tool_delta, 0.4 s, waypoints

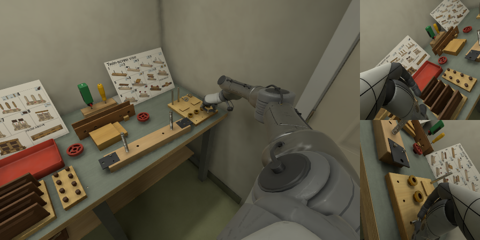R 170 639 839, 1 94 34, -96 -8 25, 0, tips 18 39 122, 19 62 124, 7 47 74, -11 45 66. L -521 360 152, 0 100 0, 35 0 -94, 8, tips 17 -33 123, 18 -68 123, 6 -47 80, -11 -43 71. Base. Head -41 40. Camera 1478, 0 65 76, 100 0 0

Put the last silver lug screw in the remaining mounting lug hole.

R481514419500500499501t500502499i500497499m500500500r500500500 L500500500500500500501t500500500i500500500m500500500r500500500 B500500500 E501500
